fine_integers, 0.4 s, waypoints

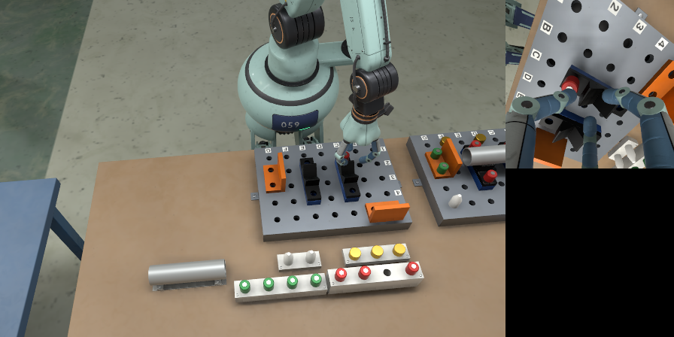R 307 102 128, 0 -1 -100, 100 0 0, 37, tips 0 -27 147, 23 13 146, -23 14 146. Base. Camera 921 -195 961, -59 4 -81, 10 99 -3
30707,10188,12843,22169,22189,-90,3740,0,-2702,14667,2296,1324,14634,-2279,1366,14640,0,0,0

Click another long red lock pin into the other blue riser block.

44842,13880,14216,22185,22191,-68,3809,0,-2723,14674,2318,1338,14609,-2314,1379,14651,-11,15,0
